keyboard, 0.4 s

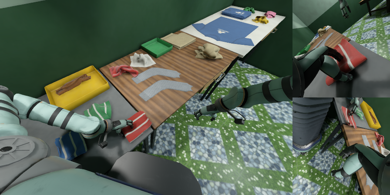R 297 530 238, 23 97 -6, -94 24 25, 53, tips 13 7 104, 18 72 106, 3 72 105. L -121 587 198, 24 97 -8, -77 14 -62, 54, tips 13 -2 104, 17 -69 105, 4 -70 105. Base. Head 14 49. Camera 1384, -2 81 58, 100 2 0

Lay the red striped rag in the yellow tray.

L> d5 w3 x18 thumb 0 6 -1 index 0 7 0 middle 0 6 0
